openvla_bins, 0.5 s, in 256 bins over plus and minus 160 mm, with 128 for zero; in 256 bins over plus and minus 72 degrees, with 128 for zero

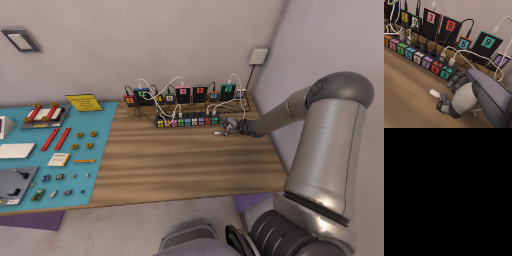R 142 10 751, -48 52 70, -8 -83 56, 9, tips 14 24 91, 15 55 91, 5 36 63, -8 34 55. Base. Head -15 53. Camera 1485, 0 -60 -80

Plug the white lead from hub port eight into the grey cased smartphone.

121 139 142 128 128 128 29 128 128 128 128 128 128 128 128 128 128 128 128 128 128 128 128 128
